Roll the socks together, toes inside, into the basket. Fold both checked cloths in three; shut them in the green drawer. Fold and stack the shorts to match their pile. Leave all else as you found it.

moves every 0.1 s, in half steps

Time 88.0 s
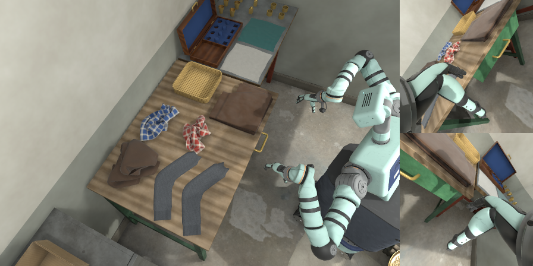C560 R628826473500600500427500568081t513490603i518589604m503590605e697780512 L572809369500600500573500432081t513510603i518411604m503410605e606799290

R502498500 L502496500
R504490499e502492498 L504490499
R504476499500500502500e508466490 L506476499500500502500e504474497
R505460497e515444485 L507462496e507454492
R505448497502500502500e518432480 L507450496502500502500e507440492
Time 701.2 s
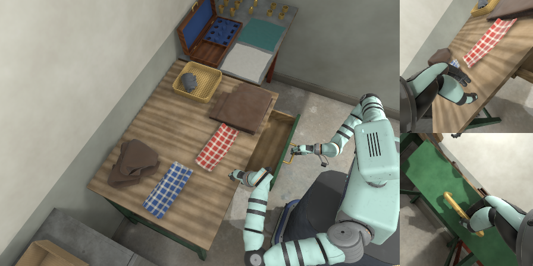C560 R611863421444582512419443517000t515538602i516545604m506539603e696797456 L530811364500600499583500444027t513480604i518441605m504441605e539780277

hold
R509494492
R512494489
R514494489
R516494488
R516494488
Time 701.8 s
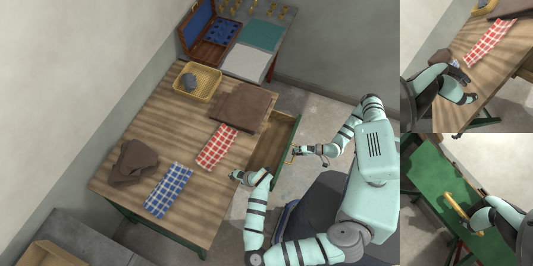C560 R613863421444582512419443517000t515538602i516545604m506539603e697796455 L530811364500600500583500444027t513480604i518441605m504441605e539780277

R516494488
R516494488
R516494488
R516494488
R516494488
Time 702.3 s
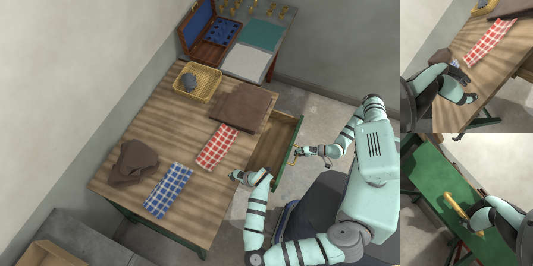C560 R616863419444582512419443517000t515538602i516545604m506539603e699796455 L530811364500600499583500444027t513480604i518441605m504441605e539780277

R516494488
R516494488
R516494488
R516494488
R516494488
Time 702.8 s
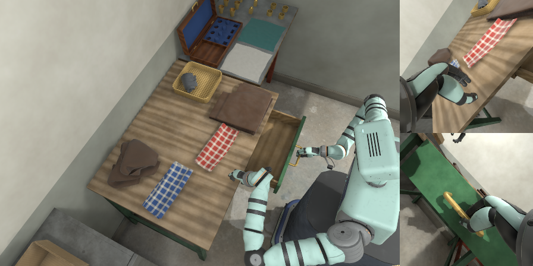C560 R619863418444582512419443517000t515538602i516545604m506539603e701796454 L530811364500600500583500444027t513480604i518441605m504441605e539780277

R516494488
R516494488
R516494488
R516494487
R516494487
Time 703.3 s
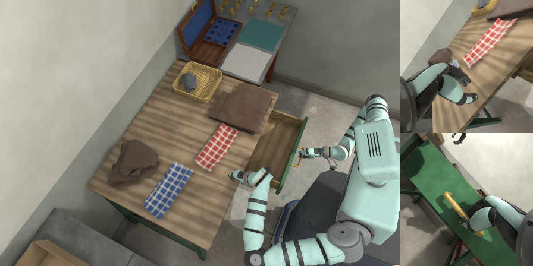C560 R621863416444582512419443517000t515538602i516545604m506539603e702796453 L530811364500600499583500444027t513480604i518441605m504441605e539780277

R518494488e502496500
R516494488e498496502
R516494488
R516494488
R516494488
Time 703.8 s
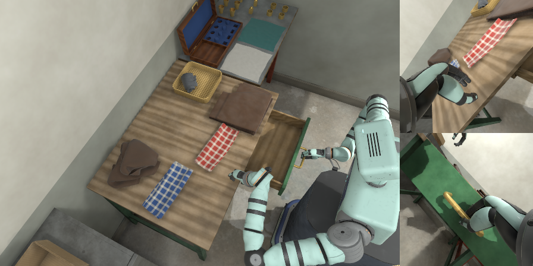C560 R624863415444582512419443517000t515538602i516545604m506539603e703795453 L530811364500600500583500444027t513480604i518441605m504441605e539780277

R516494488
R516494488
R516494488
R516494488
R516494488
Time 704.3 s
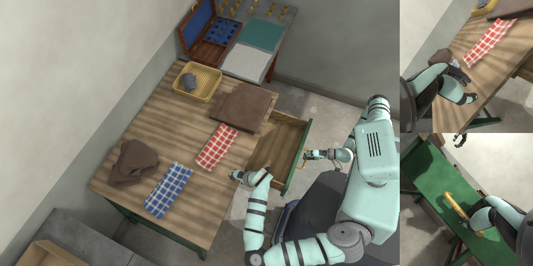C560 R627863414444582512419443517000t515538602i516545604m506539603e705795452 L530811364500600500583500444027t513480604i518441605m504441605e539780277

R516494488
R516494488
R516494488
R516494488
R516494488
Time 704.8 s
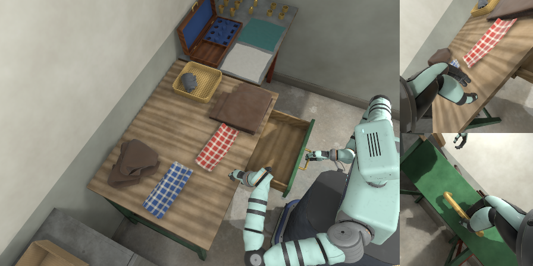C560 R630863412444582512419443517000t515538602i516545604m506539603e706795452 L530811364500600500583500444027t513480604i518441605m504441605e539780277

R516494487
R516494487
R516494488
R516494488
R518494488
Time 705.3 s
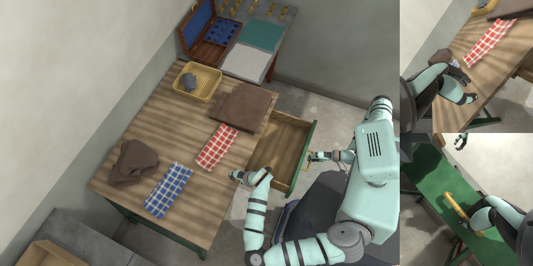C560 R632863411444582512419443517000t515538602i516545604m506539603e707794451 L530811364500600500583500444027t513480604i518441605m504441605e539780277

R518494488
R516494488
R514494489
R512494489
R509494492
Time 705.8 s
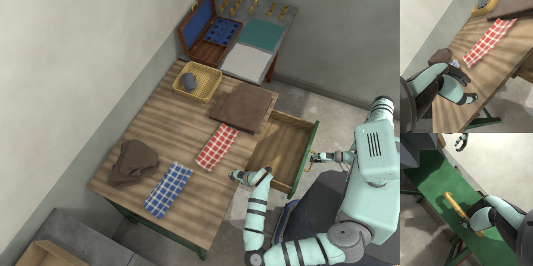C560 R635863410444582512419443517000t515538602i516545604m506539603e709794450 L530811364500600499583500444027t513480604i518441605m504441605e539780277

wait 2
R502496498500500500500
hold
Rt502525486
hold
Rt501516493i500490496m499497499
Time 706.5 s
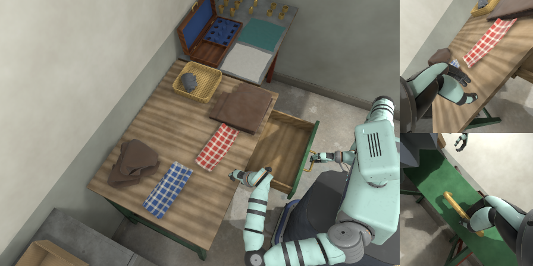C560 R635863410444582511420443517000t515538602i516545604m505539602e709794450 L530811364500600500583500444027t513480604i518441605m504441605e539780277

Rt500503499i500498500m500499500
Rt500499500i500501500m500501500
Rt500498499i501501499m500502499
Rt500499499i500501499m501502499
Rt500498500i500502500m501502500
Rt499492501i500509501m501509501
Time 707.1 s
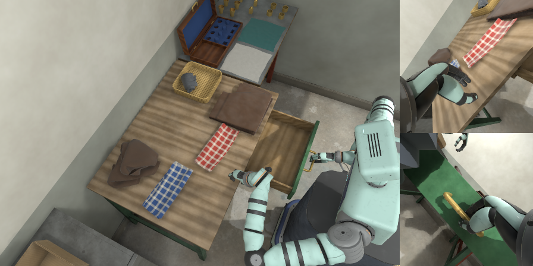C560 R635863409444582511419443517000t515535602i516547604m506542602e709794450 L530811364500600500583500444027t513480604i518441605m504441605e539780277

Rt498485502i501518501m501519502
Rt498485502i501515501m499516502
Ri501507500m497512501
Ri501500500m498505501
Ri500498500
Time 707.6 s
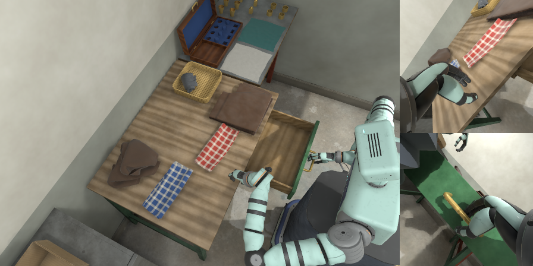C560 R635863409444582511419443517030t513519604i518562605m504560605e709794450 L530811364500600500583500444027t513480604i518441605m504441605e539780277

Rt500498500
Rt500499500m499500500
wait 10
R511482496
R523466493
R526456507500502502500
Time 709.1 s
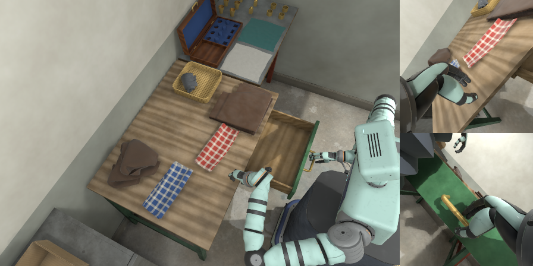C560 R638859409445582511419443517031t513517605i518561605m503561605e710791451 L530811364500600500583500444027t513480604i518441605m504441605e539780277

R525452523501504504500
R529452543504506507500
R533454558504510509500
R532456567501512506500
R530458573500510500500
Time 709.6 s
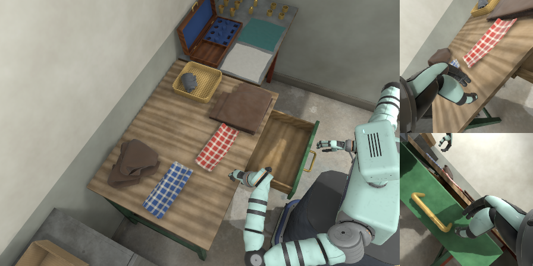C560 R646847422442580516423440522031t513517605i518561605m503561605e711772455 L530811364500600500583500444027t513480604i518441605m504441605e539780277

R524460575500510498500
R517464570500512498500
R507470562499512496500
R493476555499512494500
R475480554498512490500
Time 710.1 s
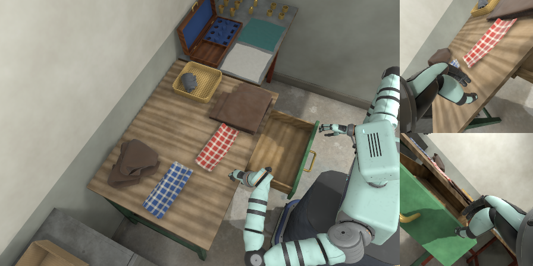C560 R649839441447583520423444530031t513517605i518561605m503561605e702752459 L530811364500600500583500444027t513480604i518441605m504441605e539780277

R457480558498510490500
R444484557498510490500
R439488550496508491500
R445488538496506493500
R456490526499506494500
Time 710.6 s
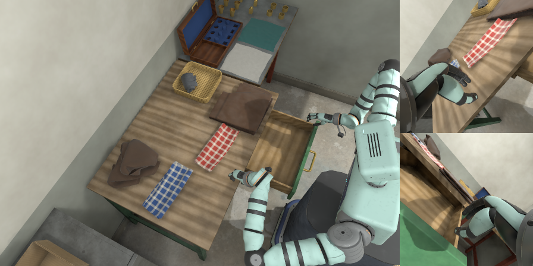C560 R634836455457588520421452538031t513517605i518561605m503561605e695743460 L530811364500600500583500444027t513480604i518441605m504441605e539780277

R478494513
hold
R500496498
hold
Rt500497500i500503500m500503500 Lt500504500i500496500m500497500
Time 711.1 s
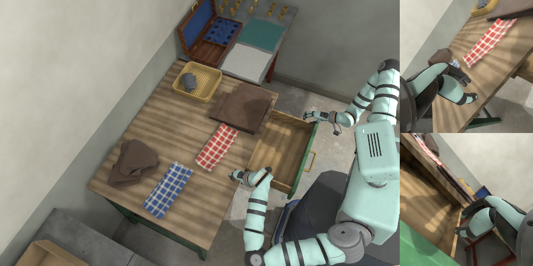C560 R631836457458588521421453539031t513517605i518561605m503561605e694743460 L530811364500600500583500444027t513480604i518441605m504441605e539780277

R492496500500500498500t500492500i500509500m500509500 L500498500500506500500t500509500i500491500m500491500
R480494500497500495500t500492500 L498498500500514500500t500511500i500490500m500490500
R469490498496500491500 L495496503498522498500t500508500
R458486497496500489500 L493496506497528496500
R452486496493500487500 L493498506497532496500
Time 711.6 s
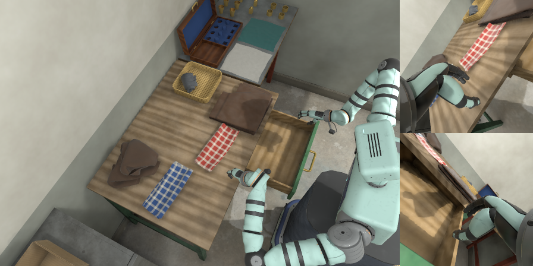C560 R624835457464592518418460541048t513510605i518570605m503570605e693742460 L529811365501600498573497432047t513491604i518431605m504430605e539780276

R450484494493500485500 L491496508498532498500
R449482492493500485500 L492496510498534498500
R447482491493500487500 L494498509498534498500
R447482491493500487500 L493498508498534498500
R448482488493500485500 L493498508497534496500
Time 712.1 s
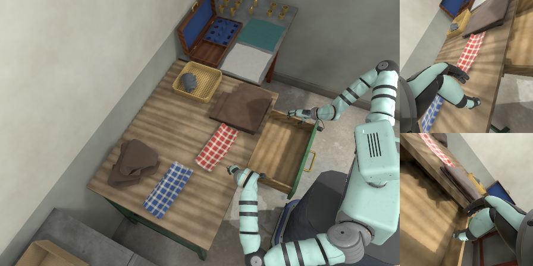C560 R610831455477597512413475543048t513509605i518570605m503570605e693747462 L526811368502600494547494412048t513491604i518430605m504430605e539781277

R448480486493496485500 L492496510497534496500
R448480484493494485500 L492496512498534498500
R447480481495490485500e467546519 L494498511498534500500
R444478477495484485500e454542516 L492500512500534500500
R441474474495482485500e448544517 L491502514500534500500
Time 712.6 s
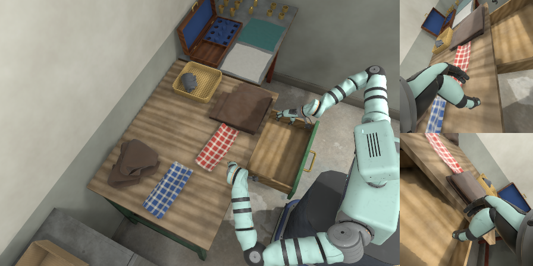C560 R595826450492600505408490537048t513509605i518570605m503570605e685760467 L524812372502600491515491402048t513491604i518430605m504430605e538783282

R442472469495482487500e442540514 L491502516500534502500
R442472467495482487500 L493502516502536502500
R444476469495484485500 L495504513500534500500
R444476469497484484500 L494502511500534500500
R447478470497482486500 L496502509500534500500
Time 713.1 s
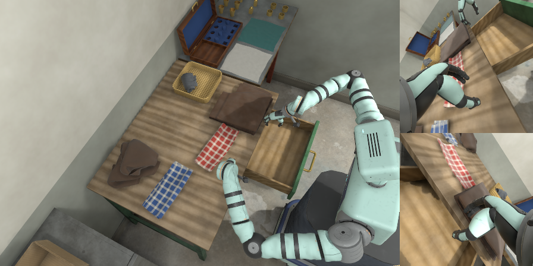C560 R579820442506600500402506521048t513509605i518570605m503570605e666769469 L521813376499600491482491402048t513491604i518430605m504430605e539783291

R451482473496482489500 L497502505500532500500
R456486477496480491500 L500498502500526502500
R461488478499474494500 L502496500500514502500
R465490479498468500500
R465490481499466504500
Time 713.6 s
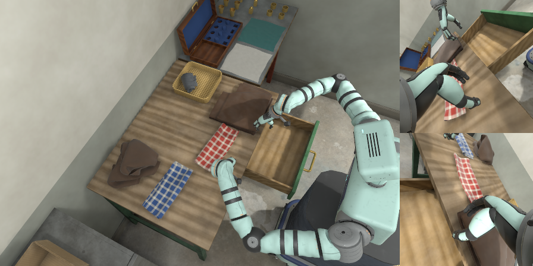C560 R566817436514599500401514497048t513509605i518570605m503570605e651773467 L521814377497600492463491407048t513491604i518430605m504430605e539783295

R466492483499466504500 L502496498500500500500
R468492482498466502500
R470492482500466502500
R470494484501466504500
R472494483499466504500
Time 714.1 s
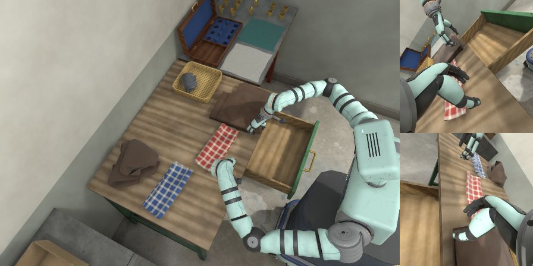C560 R557816431511599504407512464048t513509605i518570605m503570605e642776465 L521814377497600492463491407048t513491604i518430605m504430605e539783295

R474494485498466502500
R477494487500466502500
R481494488500468502500
R484496491498472502500
R488496492498476502500
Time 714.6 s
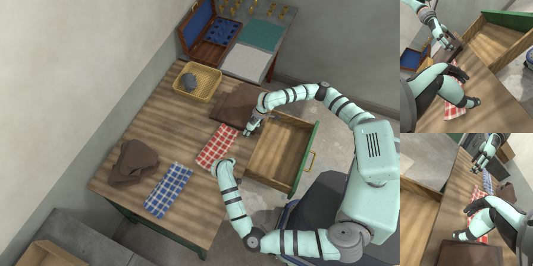C560 R550815428508600505423510437048t513509605i518570605m503570605e633779461 L521814377497600492463491407048t513491604i518430605m504430605e539783295

R492496493500482502500
hold
hold
hold
R502496500
R502494500 L502496500
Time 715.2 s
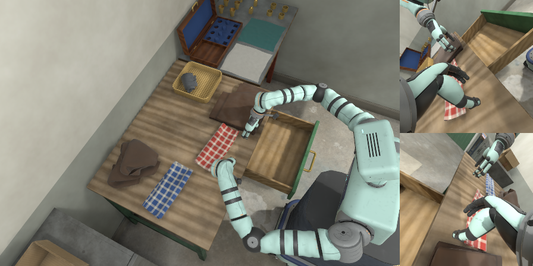C560 R549815428507600506428509431048t513509605i518570605m503570605e632779460 L521814377497600492463491407048t513491604i518430605m504430605e539783295

Re493510504 L502494500e493512506
Re491516508 Le489518504
Re490518510 Le484518501
Re490516510 Le482516502
R504494497e488520513 L504494497e480522502
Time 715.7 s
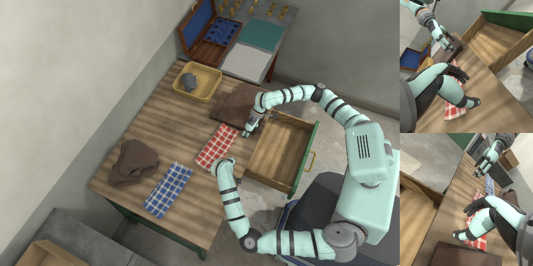C560 R549815428507600506428509431048t513509605i518570605m503570605e630783462 L520814377497600492463491407048t513491604i518430605m504430605e536787295

Re486520513 L504492497e478522505
Re484524513 Le478522505
Re484524513 Le477522505
Re484524513 Le477524507
Re482524512 Le477524507
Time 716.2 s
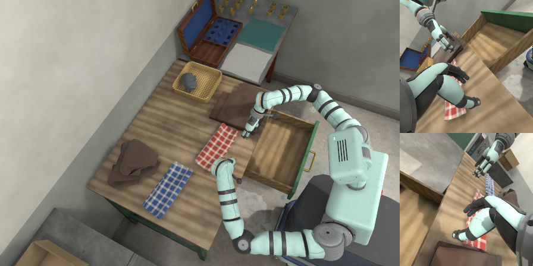C560 R549815428507600506428509432048t513509605i518570605m503570605e627789467 L521814377496600492463491407048t513491604i518430605m504430605e529793295

Re484524512 L502496498e479522506
R502496498e484524510 Le481522508
Re485520507 Le486518509
R502498500e487518505 L502498500e488516509
R502500500e489516504 L502500500e491514508
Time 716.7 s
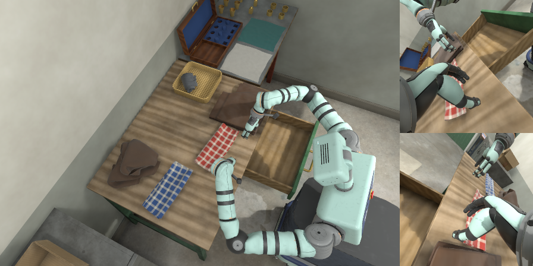C560 R549815428507600506428509432048t513509605i518570605m503570605e625794470 L520814377496600492463491407048t513491604i518430605m504430605e524798296

Re490514502 Le493512506
hold
hold
hold
hold
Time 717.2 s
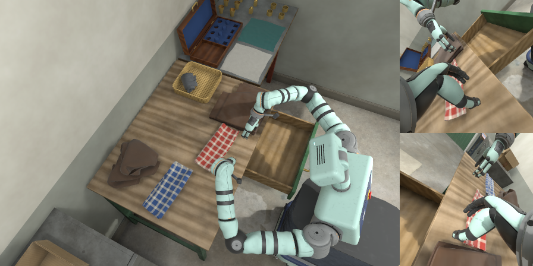C560 R549815428507600506428509431048t513509605i518570605m503570605e624795470 L521813377496600492463491407048t513491604i518430605m504430605e523799296

hold
R489500504500498502500 L488500509502502502500
R476500511501496504500 L473500518
R465500518501494504500 L463502528505504503500
R456502524501492506500 L454506534507506505500
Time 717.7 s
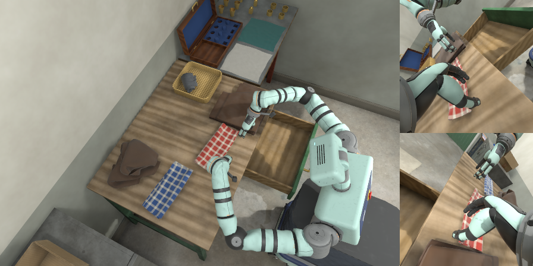C560 R544815430505600506430508429048t513509605i518570605m503570605e620796469 L515814381495600494462493408048t513491604i518430605m504430605e524799300

R452508524502490508500 L451508537507506505500
R454512522502490508500 L451512537508506507500
R456514522502490508500 L454516536508508507500
R459516521502490508500 L460518533508508507500
R463518518502490508500 L463520530508506509500
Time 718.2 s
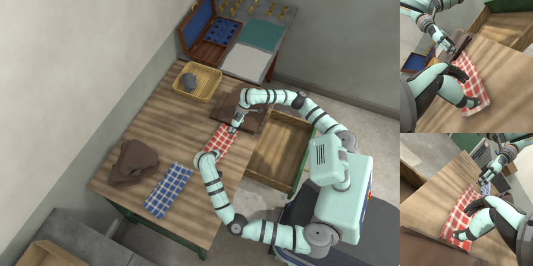C560 R531819437498600507437504423048t513509605i518570605m503570605e612800464 L501819392492600501455497411048t513491604i518430605m504430605e526801313

R466520515502490510500 L467524527510506508500
R472524514502490510500 L474526524509506506500
R476526511500492508500 L480530521508506507500
R479532508499494506500 L483534518507506503500
R485536505497498505500 L488536513506504501500
